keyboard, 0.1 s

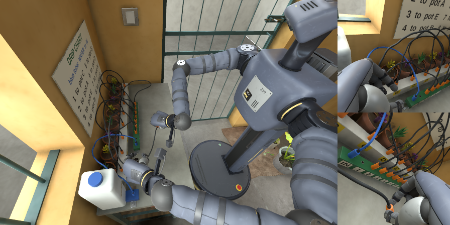R -21 654 473, -2 92 39, -94 -15 31, 2, tips 15 35 124, 16 58 126, 7 45 62, -10 43 56, -22 41 51. L -84 550 258, 3 65 76, 100 0 -4, 8, tips 15 -30 124, 15 -63 125, 6 -43 74, -10 -40 66, -22 -39 60. Base. Camera 751, 4 75 66, 100 -6 0

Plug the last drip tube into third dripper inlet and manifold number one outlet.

R> a6 r8 s2 k3 e1 j2 x2
